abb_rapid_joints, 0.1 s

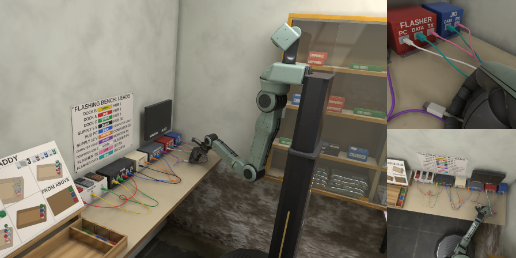R joints 17 0 109 -5 -70 51, 592 -136 -1, 33 31 -89, 53 -84 -9, 0, tips 23 43 128, 25 68 131, 8 53 89, -14 49 79. Torso joints 604. Base. Camera -286 1391 817, 47 -83 -31, -85 -51 7
MoveAbsJ [17.2,0.1,109.0,-4.9,-69.9,50.7], vmax, fine, tool0;
g_MoveTo 0.0;
Set_thumb [22.6,43.1,128.3];
Set_index [24.8,68.2,130.7];
Set_middle [8.4,52.5,89.4];
Set_ring [-13.6,48.7,79.5];
Set_torso [603.7];
Set_base [0.0,0.0,0.0];

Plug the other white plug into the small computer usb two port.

MoveAbsJ [17.2,0.2,108.9,-5.0,-69.8,50.7], vmax, fine, tool0;
Set_thumb [22.5,45.5,128.3];
Set_index [24.8,63.2,130.7];
Set_middle [8.3,52.5,89.5];
Set_ring [-13.5,48.1,79.4];
Set_base [0.1,0.0,0.0];
